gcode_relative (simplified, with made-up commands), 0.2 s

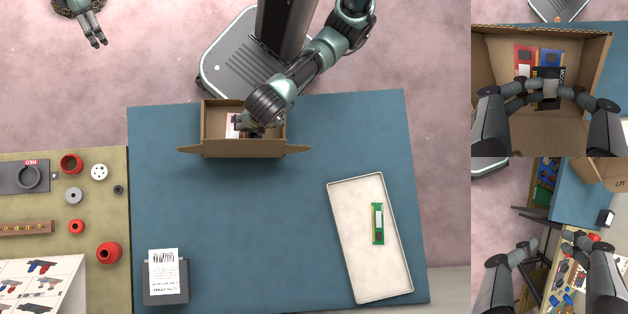R 471 -194 1033, 26 55 -79, 33 72 61, 36, tips 0 -27 146, 12 26 146, -12 25 146. L 363 253 944, -1 -3 -100, -66 75 -2, 17, tips 0 18 130, 12 -16 130, -12 -16 130. Base. Camera 604 388 2161, -11 -10 -99, -66 75 0

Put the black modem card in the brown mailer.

T1 G91 G1 X0.0 Y-0.3 Z0.0 A0.0 B0.0 C0.0 S35.9
T2 G91 G1 X21.1 Y-24.9 Z-11.4 A0.0 B0.0 C0.0 S1.8
